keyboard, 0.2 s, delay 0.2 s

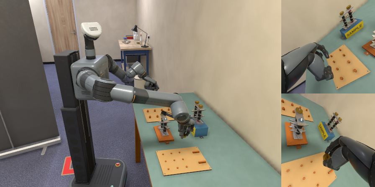R 235 605 813, 1 100 0, 65 0 76, 20, tips 17 28 123, 25 65 124, 6 64 125, -13 42 56. L 80 550 1276, 0 100 -1, -99 0 -16, 15, tips 17 -25 108, 26 -69 109, 6 -44 75, -13 -40 67. Base. Camera 754, 0 40 91, 100 0 0

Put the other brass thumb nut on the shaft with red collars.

R> a5 r7 w11 i1 q9 x15
